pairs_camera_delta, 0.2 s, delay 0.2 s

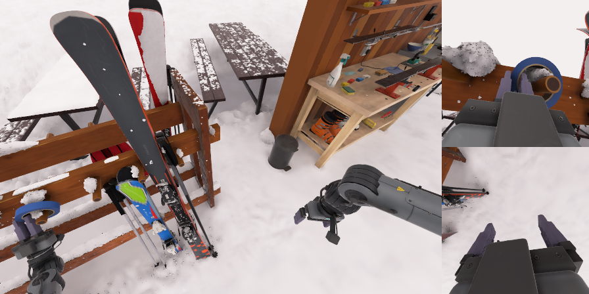R 336 276 606, 0 66 76, 99 8 -7, 94. L -715 267 590, -33 -94 -11, 89 -34 30, 21. Base. Camera 777, 0 -66 -76

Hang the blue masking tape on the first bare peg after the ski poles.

R: position x=+0 y=+0 z=+0 | L: position x=-2 y=+3 z=+11 rotation rx=+0.3 ry=+0.1 rz=+0.0 grip=-21 | base forward=+0 left=+0 turn_left=+0.0
